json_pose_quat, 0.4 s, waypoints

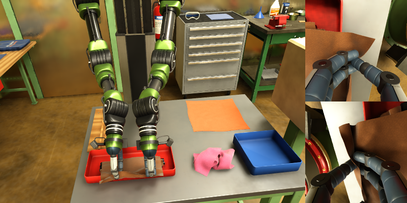R 821 -5 910, 37 1 -93, -93 -3 -37, 0, tips 0 -4 146, 12 4 146, -12 3 148. L 815 117 910, 24 3 -97, 96 11 24, 0, tips 0 0 144, 12 -5 148, -12 -2 146. Base. Camera 1353 162 1560, -84 -4 -54, -3 100 -4
{"right": {"position": [0.821, -0.005, 0.910], "rotation": [0.137, -0.706, 0.683, -0.132], "gripper": 0.000, "thumb": [0.000, -0.004, 0.146], "index": [0.012, 0.004, 0.146], "middle": [-0.012, 0.003, 0.148]}, "left": {"position": [0.815, 0.117, 0.910], "rotation": [0.080, 0.660, 0.742, 0.089], "gripper": 0.000, "thumb": [0.000, 0.000, 0.144], "index": [0.012, -0.005, 0.148], "middle": [-0.012, -0.002, 0.146]}, "base": [0.000, 0.000, 0.000]}

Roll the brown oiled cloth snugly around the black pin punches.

{"right": {"position": [0.825, -0.005, 0.919], "rotation": [0.134, -0.706, 0.683, -0.128], "gripper": 0.013, "thumb": [0.000, -0.016, 0.146], "index": [0.012, 0.015, 0.147], "middle": [-0.012, 0.015, 0.146]}, "left": {"position": [0.816, 0.117, 0.913], "rotation": [0.066, 0.661, 0.744, 0.073], "gripper": 0.011, "thumb": [0.000, 0.018, 0.146], "index": [0.012, -0.016, 0.147], "middle": [-0.012, -0.016, 0.147]}}
